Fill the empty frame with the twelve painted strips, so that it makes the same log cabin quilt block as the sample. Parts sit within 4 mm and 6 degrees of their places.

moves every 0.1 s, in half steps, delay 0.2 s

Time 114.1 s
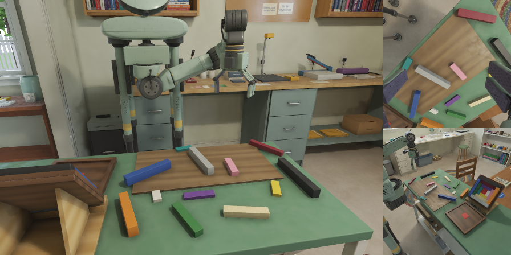C521 R538548452503600501583498445120e532522535

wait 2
R501502497497498499500
R500506493495496499500
R500510488493494500500
R501514483490490499500
R503518477487488498500e501508509
R501520471483486499500e498506513
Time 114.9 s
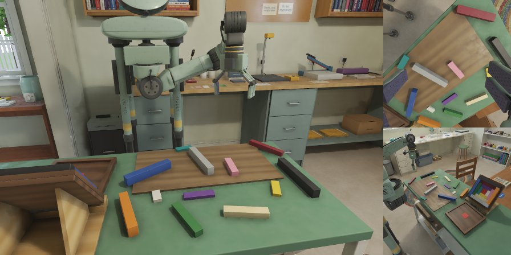C521 R538550450503600497585496448120e533523535

R499520468480482498500
R499522463476480498500
R499522459472478500500e502524522
R494522455467476503500e498520524
R491520450465476504500e499524526
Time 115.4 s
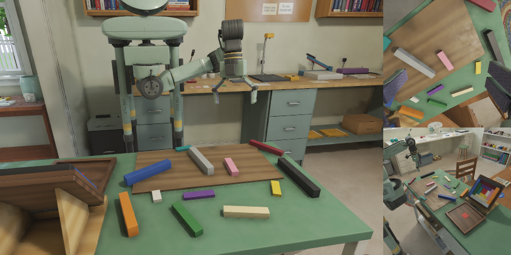C521 R538555442507598481592487463120e533526538

R487516447462476507500e499530526
R483510445457476510500e498532527
R477504446454476513500e497538530
R470496446452478517500e497540530
R460488445448478522500e495542531
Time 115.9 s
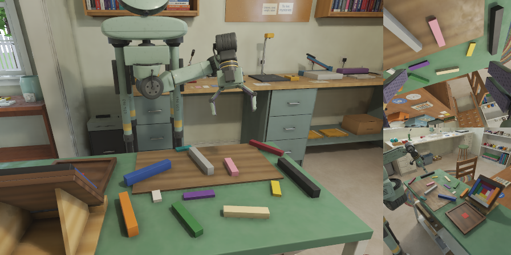C521 R535559429509587452598484489120e533532543

R450478448446482527500e493542532
R439466453442486532500e491542531
R431452459442492532500e491542531
R422436463442502528500e492536526
R414418465441514514500e495522515
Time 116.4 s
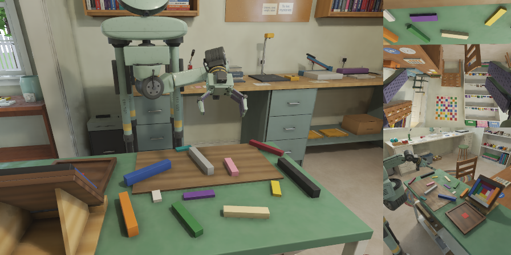C521 R523554415503558419599506508120e531542551

R408398467439526492500e499502505
R411384472435534462500e501488495
R429386479436532436500e502480492
R461404493442520427500e499482498
R489430504452510431500e497496507
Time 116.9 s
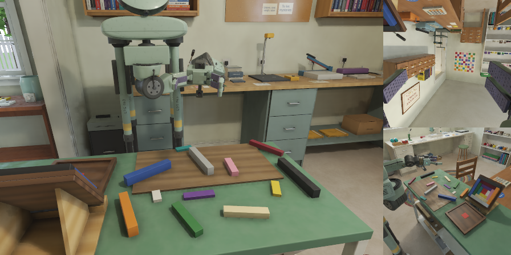C521 R501530407486512402599498486120e531544553

R505450513459504436500e494504513
R510466517465502437500e493510516
R505476520468502435500
R498490520473504435500
R493506520477504434500e492508514
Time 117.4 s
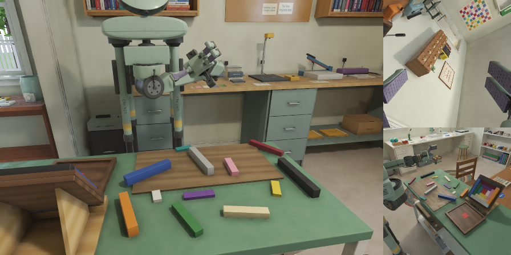C521 R499515409477486404577437491120e529541555

R492518519483506433500e494510513
R488530519488508433500
R481540519490510433500e493502509
R465546519495518433500e499502505
R443552518498526434500e506502487
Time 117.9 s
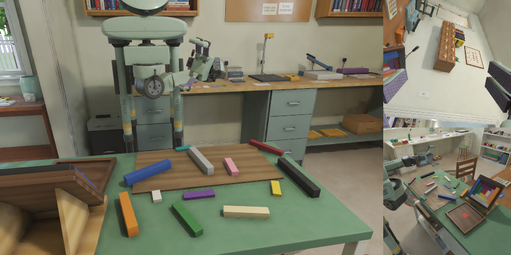C521 R497519414463488408528404501120e527542559

R424558517503536435500e516500472
R417566522508540435500e521506462
R427572523512540434500e525506452
R444578524515536435500e525506448
R470576520516530437500e524506451
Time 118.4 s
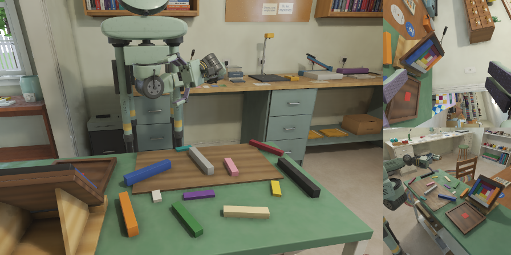C521 R480534419440517422470404502120e529544555

R491576517516524437500e522506447
R512566509513514441500e519508449
R528556504513508443500e516504453
R539548500511502444500e513502452
R549536496511498449500e513500455
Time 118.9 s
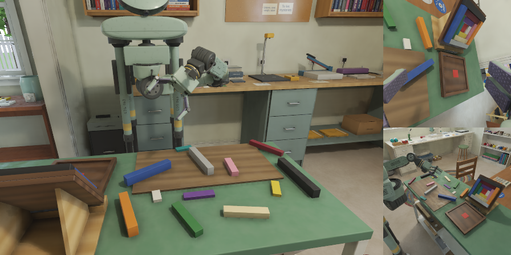C521 R477552423446559439425433502120e535546543

R554526493509494453500e511502461
R553514491505490457500e508500463
R553506491503488463500e506502464
R550500491503488466500e506498466
R549496492503488470500e506500471
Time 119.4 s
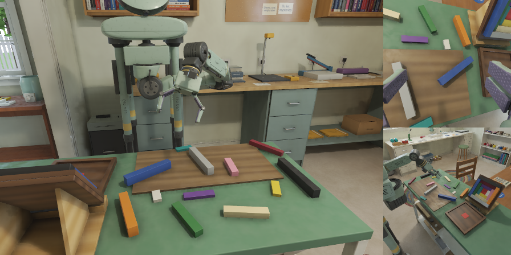C521 R490559422478579443405470495120e538548532

R541494494501488474500e503500475
R536492495498488478500e503500482
R530490496499488482500e502500485
R526490496499490487500e502500485
R520494498500494488500e501500486
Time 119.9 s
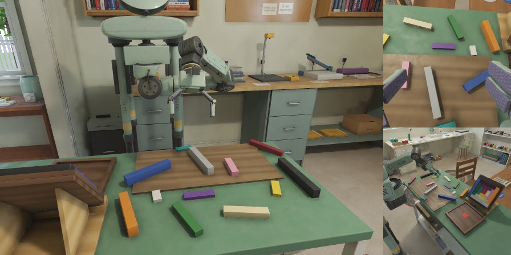C521 R501558420503582443402493484120e539549526

R513494499499496491500e501500495
R507498500
hold
hold
hold
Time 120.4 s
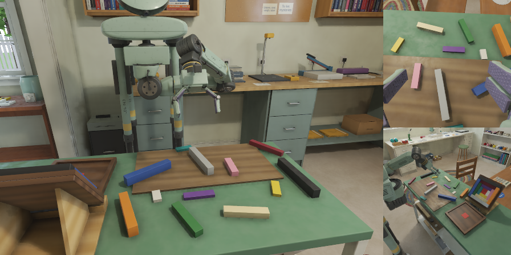C521 R505557420512581443402500480120e540549523

R491514493500500500460
R481530484500500500460
R464542468500500500460
R452546454500498500460
R438548444500498500460
R431550439500500500460
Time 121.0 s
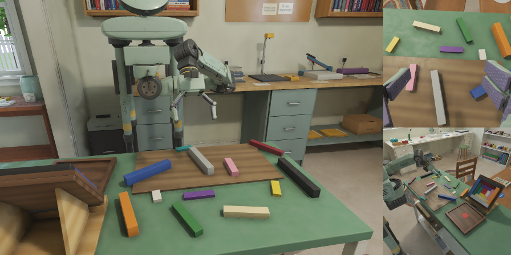C521 R502562417512581443402500479108e540550520

R430552437500500500460
R432552438500500500460
R433556440498500501468
R435560441
R446558453
